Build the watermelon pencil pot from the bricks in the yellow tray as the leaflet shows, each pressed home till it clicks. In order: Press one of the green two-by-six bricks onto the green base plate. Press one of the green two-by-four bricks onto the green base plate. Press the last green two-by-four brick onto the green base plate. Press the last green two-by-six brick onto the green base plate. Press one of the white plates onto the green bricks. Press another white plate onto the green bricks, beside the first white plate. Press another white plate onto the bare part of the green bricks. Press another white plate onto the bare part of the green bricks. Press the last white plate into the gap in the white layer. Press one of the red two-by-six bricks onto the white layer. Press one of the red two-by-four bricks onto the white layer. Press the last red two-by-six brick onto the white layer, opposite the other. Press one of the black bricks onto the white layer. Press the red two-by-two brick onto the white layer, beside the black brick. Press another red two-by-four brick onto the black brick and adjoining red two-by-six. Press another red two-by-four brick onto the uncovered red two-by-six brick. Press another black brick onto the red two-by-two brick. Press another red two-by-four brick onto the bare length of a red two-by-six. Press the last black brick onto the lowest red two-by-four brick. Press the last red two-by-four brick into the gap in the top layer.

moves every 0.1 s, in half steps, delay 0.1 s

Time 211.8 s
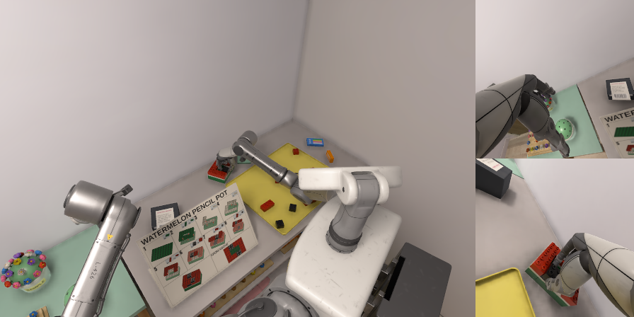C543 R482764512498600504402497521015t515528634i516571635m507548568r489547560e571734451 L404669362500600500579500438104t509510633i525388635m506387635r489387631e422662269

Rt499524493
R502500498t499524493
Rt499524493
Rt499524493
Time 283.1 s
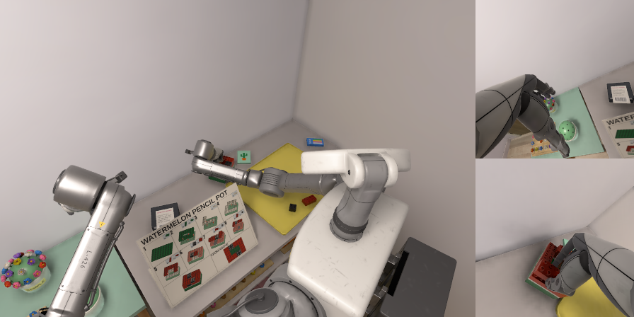C543 R469757511500600500538500593015t515528634i516570635m507549567r489547560e536713441 L403658362500600500579500438104t509510633i525388635m506387635r489387631e422651269

R506510498t498526492
R504504500t498525492
Rt498525492
Rt498525492
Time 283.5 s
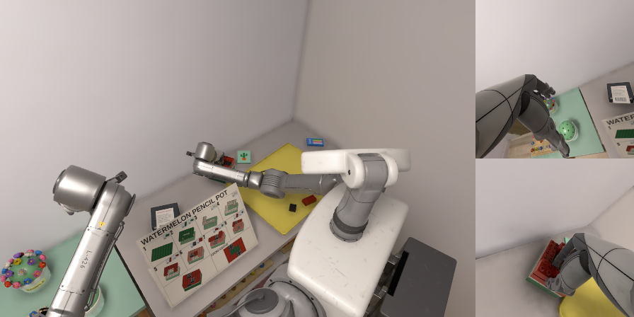C543 R469759510500600500538500593015t515528634i516570635m507549567r489547560e536714441 L403658362500600500579500438104t509510633i525388635m506387635r489387631e422651269

Rt498526492
Rt497525492
Rt497525492
Rt497525492
Rt497525492
Rt497525492
R504502500t498531489i505471488
R504508500t498532488i505470487
R502512500t498531488
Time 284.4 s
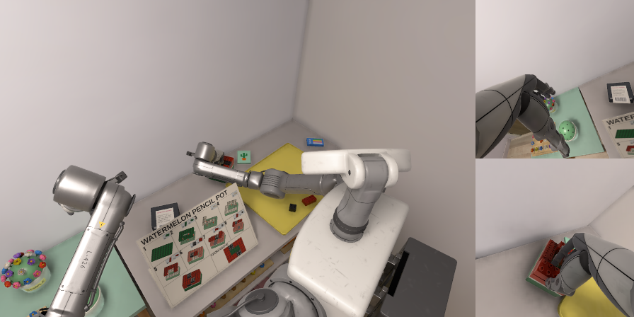C543 R469759511500600500538500593014t515529634i524569636m507549567r489547560e536714441 L403658362500600500579500438104t509510633i525388635m506387635r489387631e422651269

R502518498t499531488i495472488
R502522498t499531489e498496502
R504526498t500531489i500471488
R506528500t503532489i505471488
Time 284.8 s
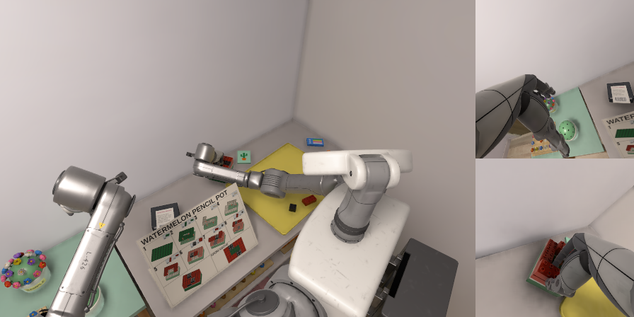C543 R469760510499600501537500593015t515527634i516569635m507549567r489547560e536713441 L404657362500600500579500438104t509510633i525388635m506387635r489387631e422651269

R506528502t503532489
R506526500t503532489
Rt503532489
Rt503532489
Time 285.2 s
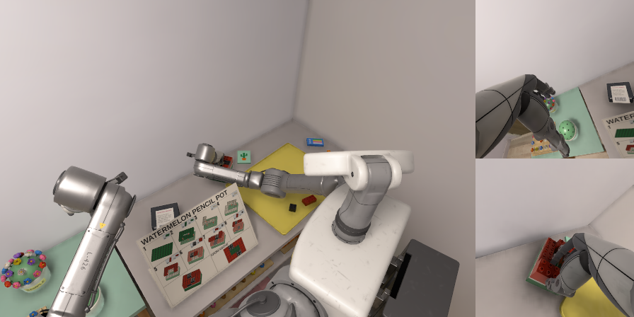C543 R469761510499600501538500592014t515528634i523568635m507549567r489547560e536713441 L404657362500600500579500438104t509510633i525388635m506387635r489387631e422651269

Rt503532489
Rt503532489
Rt503532489
Rt503532489
R504520500t502520495i498480493
R504508500t500503499i499497499
R504500500t500499500i501500500
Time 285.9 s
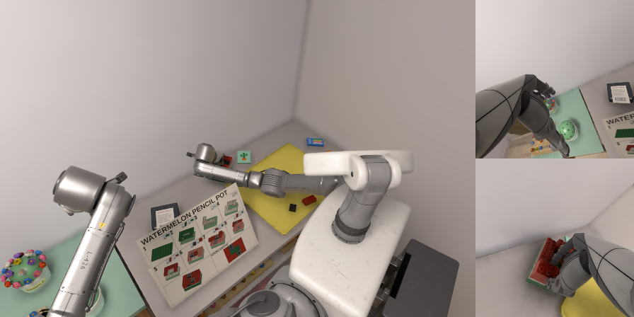C543 R469761510499600500538500592015t515528634i521569635m507549567r489547560e536713441 L404658362500600500579500438104t509510633i525388635m506387635r489387631e422651269

Ri501500500
R504498498t500501500i501501500
Rt500501500
R502494498t500497499i502504500
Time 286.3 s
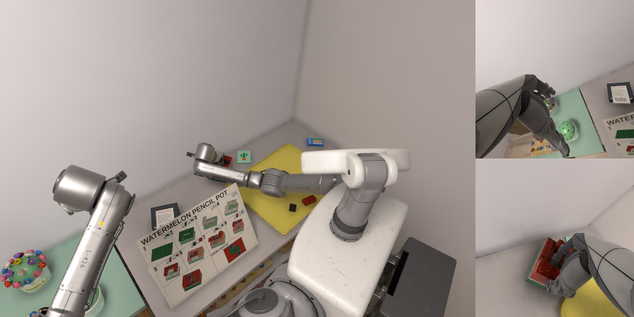C543 R469760511500600500538500593018t514525634i523571635m507549567r489547560e537714442 L403658362500600500579500438104t509510633i525388635m506387635r489387631e422651269

R502482498t499496500i499508500m500499505r500498504
R506466498500496500500i496508500m500498508r500497507
R516452494500488500500t500499501i496504501m499498508r500497507
R526454487500478500500t500498500i496503500m499500507r500499506
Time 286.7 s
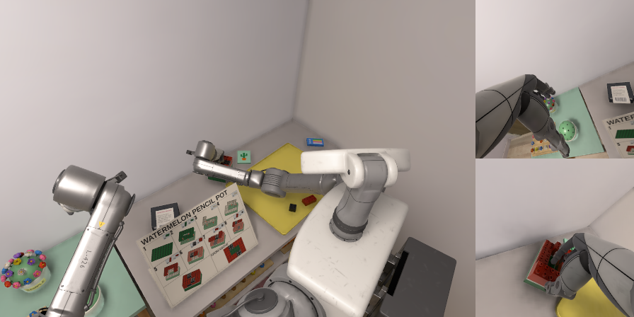C543 R469755510500600500535500594025t514521634i520579635m507547574r489544566e538714442 L403658362500600500579500438104t509510633i525388635m506387635r489387631e422651269

R534474483500470500500t500499500i497502500r500500504
R538494481500464500500m500501503
R540504481498462500500
R541504479498462500500m500500501
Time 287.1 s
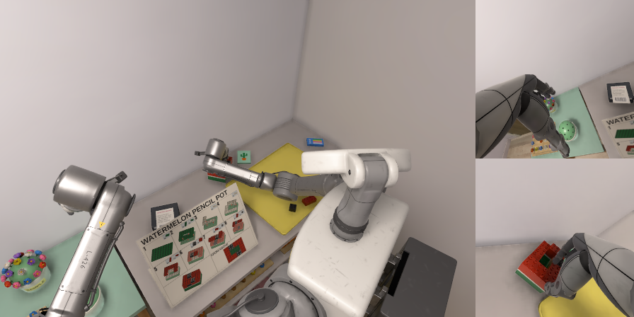C543 R477751506499600500512500599028t514520634i517581636m507547579r489544571e550721444 L404657362500600500579500438104t509510633i525388635m506387635r489387631e422651269

R541504479500462500500e572524510
R541504479500462500500
R541504479498462500500
R539502479498462500500
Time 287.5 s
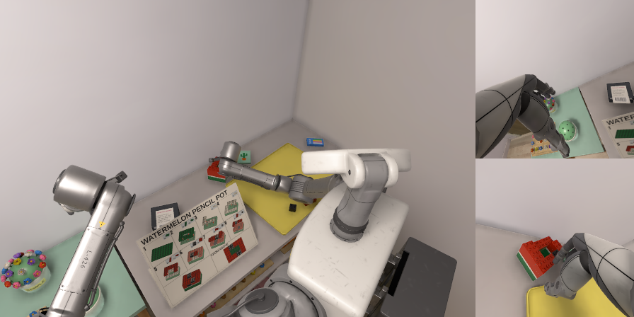C543 R485752502500600500483499599028t514520634i517581636m507547580r489544571e567727445 L403658362500600500579500438104t509510633i525388635m506387635r489387631e422651269

R539502481500464500500
R541504481500464500500
R541504479498462500500
R539502479498462500500
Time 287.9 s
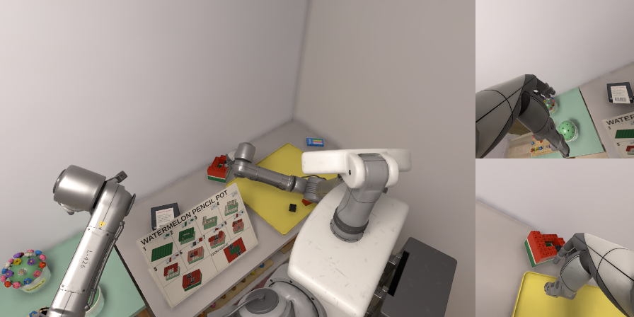C543 R493753497500600501456499590028t514520634i517581636m507547580r489544571e582730446 L403658362500600500579500438104t509510633i525388635m506387635r489387631e422651269

R539502479498462502500e570490512
R541502481498464502500
R540502481500464500500
R539504479500462500500
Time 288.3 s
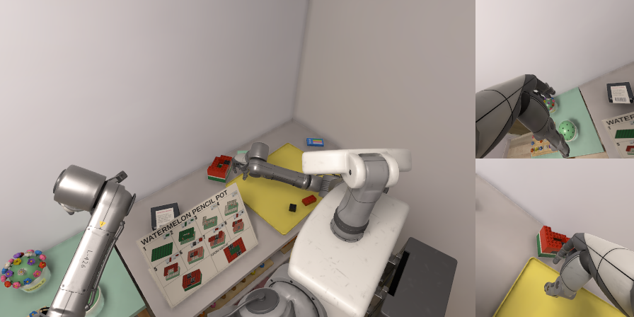C543 R502753493500600500432500574028t514520634i517581636m507547580r489544571e598728447 L404657362500600500579500438104t509510633i525388635m506387635r489387631e422651269

R539504479498462500500
R541502479498462500500
R541502479498462500500
R541502481498462502500
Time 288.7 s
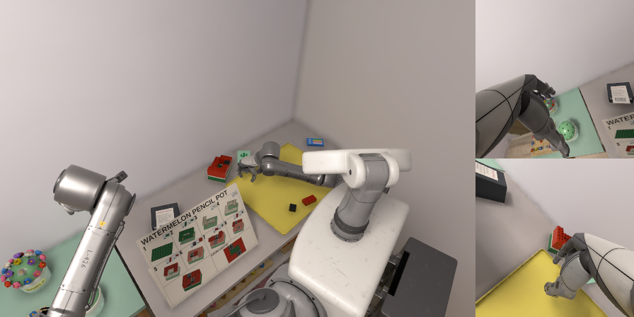C543 R510754488500600501414500550028t514520634i517581636m507547580r489544571e613724449 L404658362500600500579500438104t509510633i525388635m506387635r489387631e422651269

R539502481498464502500
R539502479500464500500
R539504479500462500500
R539504481498462500500
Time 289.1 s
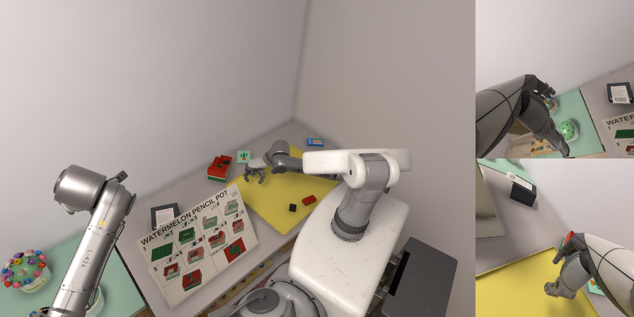C543 R518755483500600501403499524028t514520634i517581636m507547580r489544571e625716452 L404657362500600500579500438104t509510633i525388635m506387635r489387631e422651269

R541502481498462500500
R541502479498462500500
R541502479498464500500
R539502481500464500500
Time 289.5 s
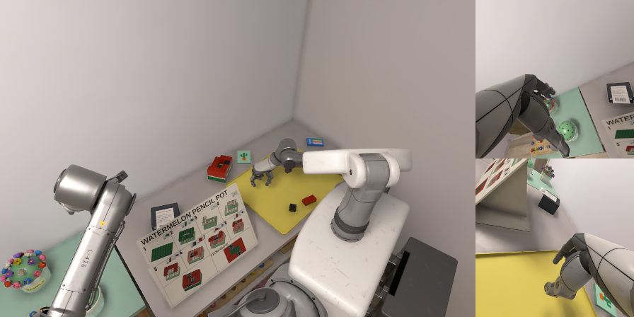C543 R527756479499600500400499495028t514520634i517581636m507547580r489544571e634705455 L404657363500600500579500438104t509510633i525388635m506387635r489387631e422651269

R539502481500462500500
R539502479498462498500
R539502479498462498500
R539502479500462500500
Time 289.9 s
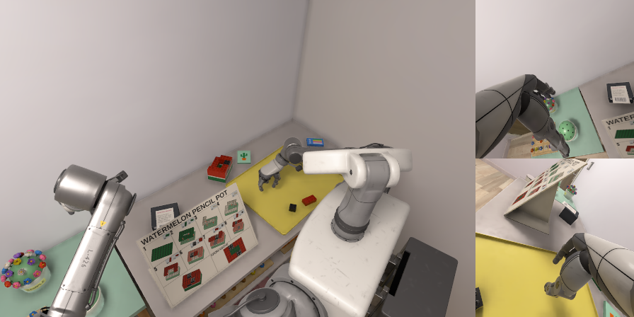C543 R535757474500600500406500467028t514520634i517581636m507547580r489544571e640696458 L404657363500600500579500438104t509510633i525388635m506387635r489387631e422651269

R539502479500462500500
R541502479498462498500
R539504479498462498500
R539504481498462498500
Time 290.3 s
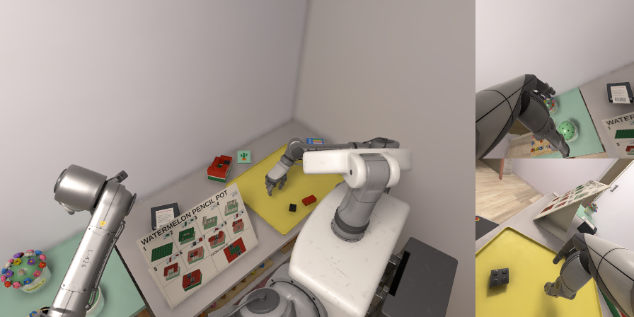C543 R543758470499600500419499441028t514520634i517581636m507547580r489544571e643690459 L404657363500600500579500438104t509510633i525388635m506387635r489387631e422651269

R539502481500462498500
R532500483500468500500
R518500488
R506500496498496498500
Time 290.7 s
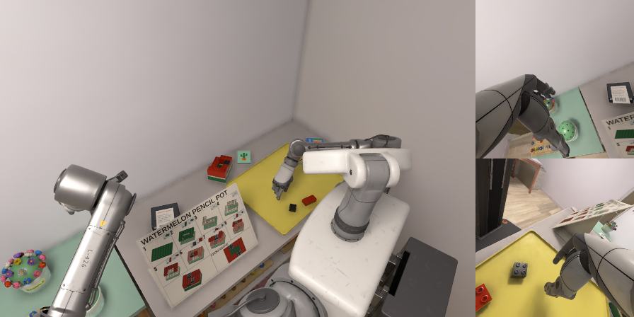C543 R550758466499600500436499423028t514520634i517581636m507547580r489544571e644687460 L404657363500600500579500438104t509510633i525388635m506387635r489387631e422651269

hold
hold
R516500490502484500500
R533500481502468500500
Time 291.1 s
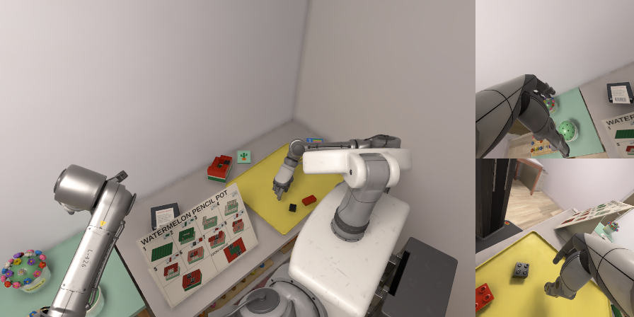C543 R551759466500600499438499422028t514520634i517581636m507547580r489544571e643687460 L404658363500600500579500438104t509510633i525388635m506387635r489387631e422651269

R539502477500462500500
R539504477500462500500
R537510481500466500500
R530518483500470498500
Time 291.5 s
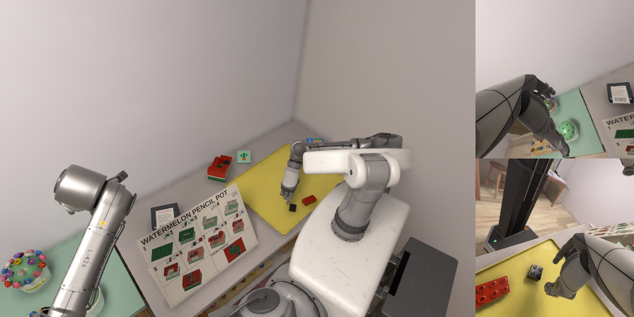C543 R559760462499600500462500407028t514520634i517581636m507547580r489544571e644684460 L404657362500600500579500438104t509510633i525388635m506387635r489387631e422651269

R520524487500480498500
R510526492500490498500
R504516496
hold
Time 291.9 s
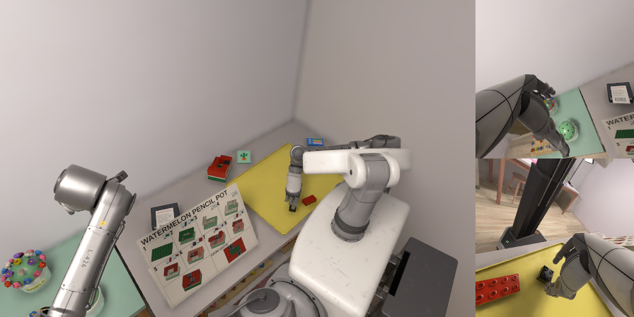C543 R563765459500600500475500403028t514520634i517581636m507547580r489544571e644686460 L404657363500600500579500438104t509510633i525388635m506387635r489387631e422651269

hold
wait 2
R502506496
R502514494
R500522494
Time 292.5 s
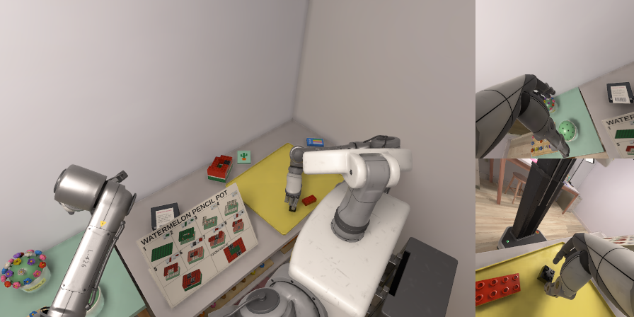C543 R563766459500600500475500403028t514520634i517581636m507547580r489544571e643687460 L404657363500600500579500438104t509510633i525388635m506387635r489387631e422651269

R500526496t500501500i499498499
R500524496t500504501i499494500
R500518496t501504500
Rt501505500i500496500
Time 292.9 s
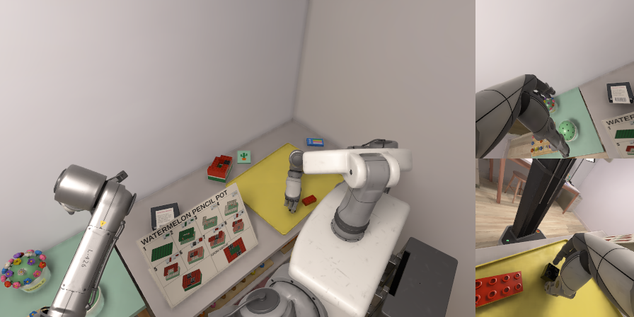C543 R563772458500600500475500403024t514522634i516578636m507547580r489544571e642691459 L404657363500600500579500438104t509510633i525388635m506387635r489387631e422651269

Rt501505500i500494500
Ri500494500
Rt501504500i500494500
Ri500495499
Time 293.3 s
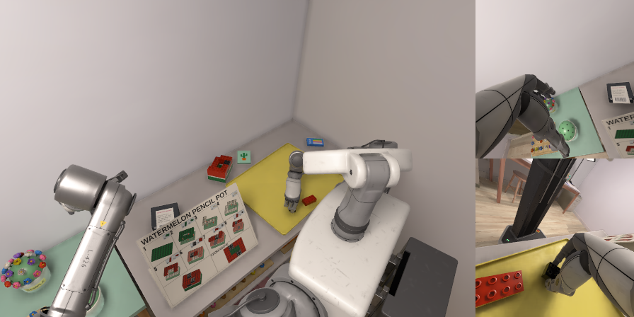C543 R563773458500600500475500403017t515527634i516573636m507547580r489544571e642692458 L404657363500600500579500438104t509510633i525388635m506387635r489387631e422651269

Rt501513497i502487496m500500498r500500498
R502488498t502522493i503478492m500500496r500500497
R500472500t503525492i504477492r500500497
R492450504500504500500t502526492i504476492m500500497r500500497
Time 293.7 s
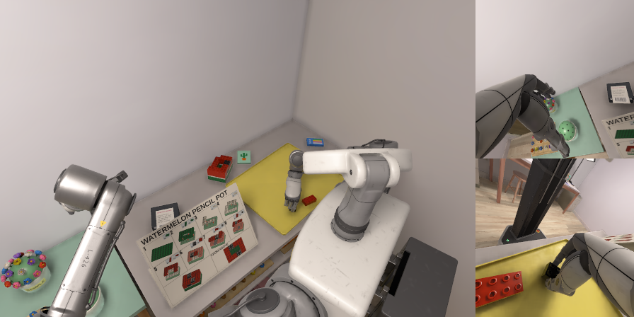C543 R563771459500600500474500403014t515528634i516570635m507547577r489544568e643691458 L404657363500600500579500438104t509510633i525388635m506387635r489387631e422651269

R478438511500512500500t502525492m500500497r500500497
R457450527500522500500t502525492m500500497r500500497
R439468538498532502500t502525492m500500497r500501497
R431482544498536502500t502525492m500500497r500501497
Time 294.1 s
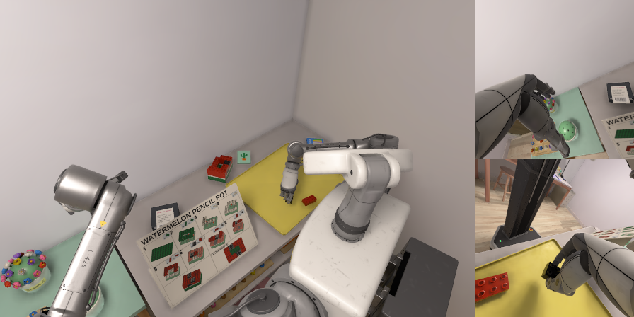C543 R556760463500600500463500407014t515529634i517570636m507547573r489544565e642686461 L404657362500600500579500438104t509510633i525388635m506387635r489387631e422651269

R431488542500536500500t502525492m500500497r500501497
R431490542502536500500t502525492m500500497
R431490542502536500500t502525492m500501497r500501498
R431490542502536502500t502525492
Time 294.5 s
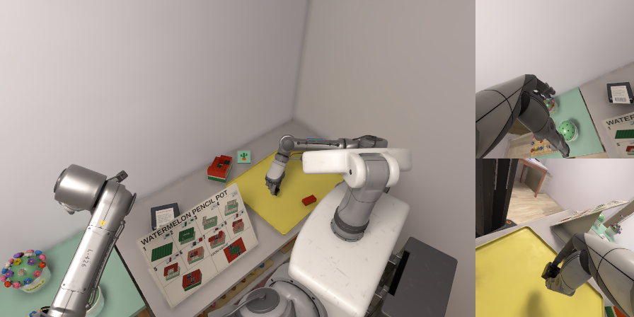C543 R540758473501600499439500421014t515529634i517570636m507547569r489545561e633691464 L404657363500600500579500438104t509510633i525388635m506387635r489387631e422651269

R431488544502536502500t502525492r500501499
R431490544502536502500t502525492
R431490544502538500500t502525492r500501500
R431490542502538500500t502525492
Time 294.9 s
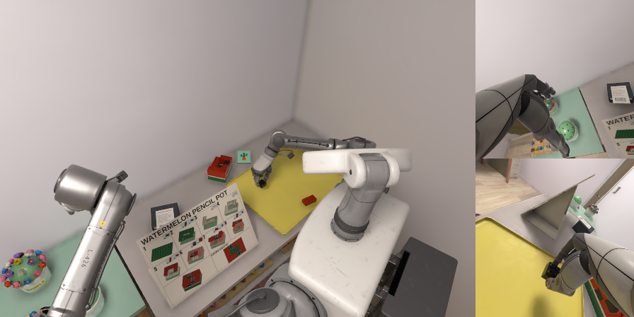C543 R525756483500600499420500440014t515529634i517570636m507548568r489546560e624695467 L404657363500600500579500438104t509510633i525388635m506387635r489387631e422651269

R429488542502536502500t502525492
R431490542502536502500t502525492
R431490542502538502500t502525492
R431490544502538500500t502525492
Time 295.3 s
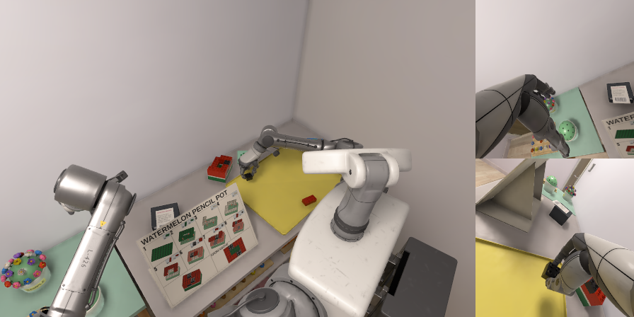C543 R509754493500600499406500465014t515529634i517570636m507548568r489547560e613699469 L404657363500600500579500438104t509510633i525388635m506387635r489387631e422651269

R431490544502536500500t502525492
R431490542504536500500t502525492
R431490542504536500500t502525492
R431488542502536502500t502525492
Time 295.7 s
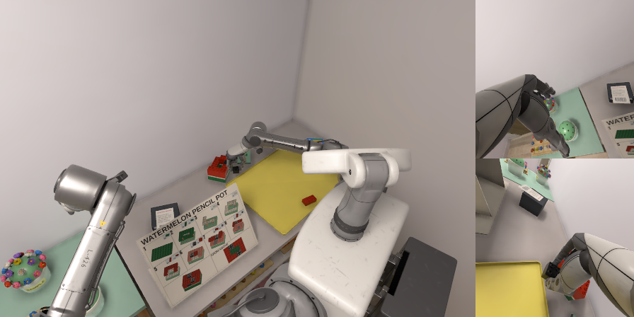C543 R494752503501600499400501492014t515529634i517570636m507548568r489547560e599702470 L404658363500600500579500438104t509510633i525388635m506387635r489387631e422651269

R431488544502538502500t502525492
R431490544504538500500t502525492
R431492542504536500500t502525492
R437500538504532500500t502525492
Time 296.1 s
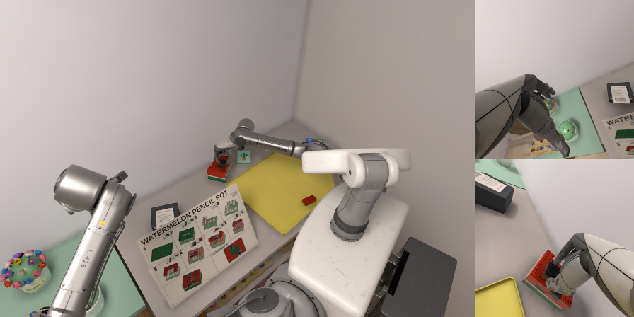C543 R478749513500600499402500520014t515529634i517570636m507548568r489547560e583703470 L404657362500600500579500438104t509510633i525388635m506387635r489387631e422651269

R445510533504528500500t502525492
R465518521504520500500t502525492
R486522510502510500500t502525492
Rt502525492
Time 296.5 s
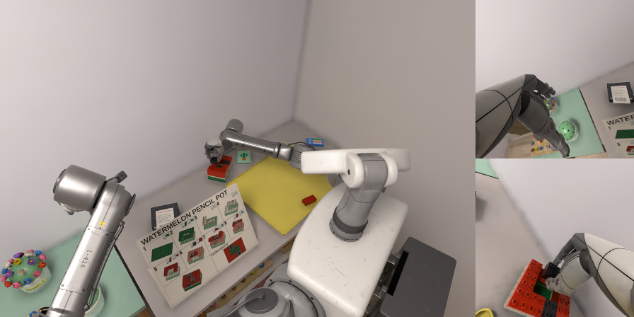C543 R468752519500600499407501537014t515529634i517570636m507548568r489547560e568703467 L403658362500600500579500438104t509510633i525388635m506387635r489387631e422651269

R502504498t502525492
Rt502525492
Rt502525492
Rt502525492
Rt502525492
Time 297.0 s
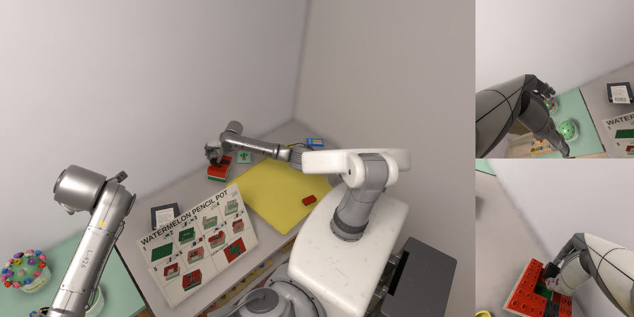C543 R468754519500600500407500537014t515529634i517570636m507548568r489547560e567703467 L403658362500600500579500438104t509510633i525388635m506387635r489387631e422651269

Rt502525492
Rt502525492
Rt502525492
R498500502502492502500t502525492
R494504502502484502500t502525492
R494506502500488502500t502525492
R498506500t502525492
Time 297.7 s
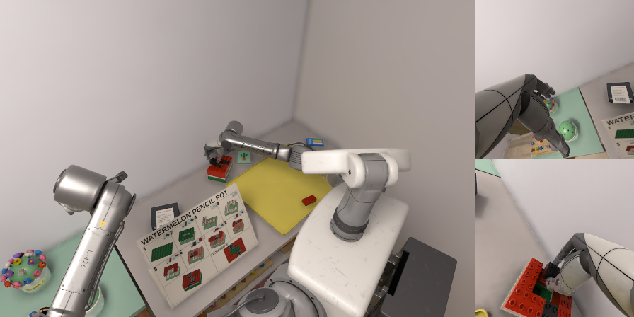C543 R467754520499600501405499532014t515529634i517570636m507548568r489547560e566703467 L404657362500600500579500438104t509510633i525388635m506387635r489387631e422651269

R502510496500498500500t502525492
R504516496t502525492
R502516496t502525492
R500514494t502525492
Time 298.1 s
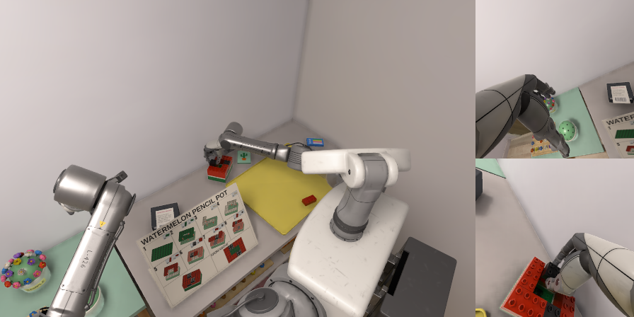C543 R466757520499600500404499529014t515529634i517570636m507548568r489547560e565703466 L404658362500600500579500438104t509510633i525388635m506387635r489387631e422651269

R500510496t502525492
R502506496t502525492
Rt502525492
Rt502524492
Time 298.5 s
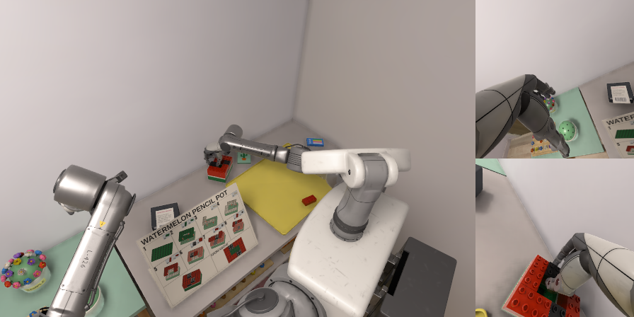C543 R466760519499600500404499529014t515529634i517571636m507548568r489547560e565704465 L403658362500600500579500438104t509510633i525388635m506387635r489387631e422651269

Rt502524492
Rt502524492
Rt502524492
Rt502524492
Rt502524492
Rt502524493
Rt502525493i504475491
R502502498t502525492
R502508498t502525492
R502512498t503525492
R502514498t503525492
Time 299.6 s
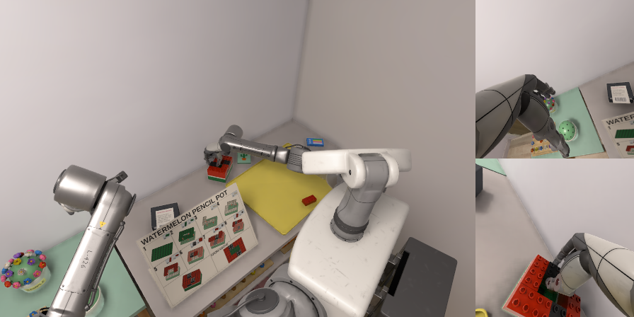C543 R466760519499600501404499529014t515529634i517571635m507548568r489547560e565704465 L404657362500600500579500438104t509510633i525388635m506387635r489387631e422651269

R502518498t503525492
R502516498t503525492
R502516498t503525492
R502518498t503525492
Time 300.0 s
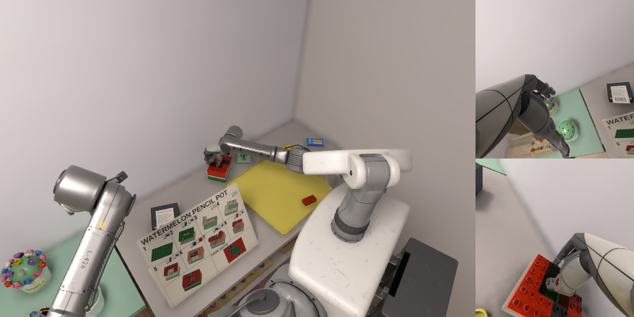C543 R466761519499600501404499529014t515529634i517570635m507548568r489547560e564704465 L404657362500600500579500438104t509510633i525388635m506387635r489387631e422651269

Rt503526492
Rt503526492i504475491
Rt503526492
Rt502526492
Rt503526492
Rt503526492
R504516498t502520495i502481494
R504508498t500507499i500493499
R502500498t500499500i501500500
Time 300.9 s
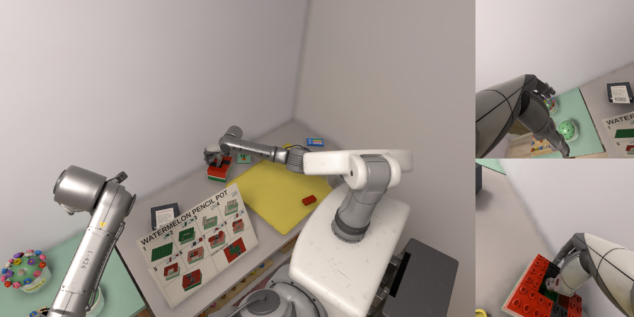C543 R466761519499600501404499530014t515529634i518570635m507548568r489547560e564704465 L404657362500600500579500438104t509510633i525388635m506387635r489387631e422651269

R502498498i501500500
Ri501501500
Rt500500499
R504494498t500498500i500503500
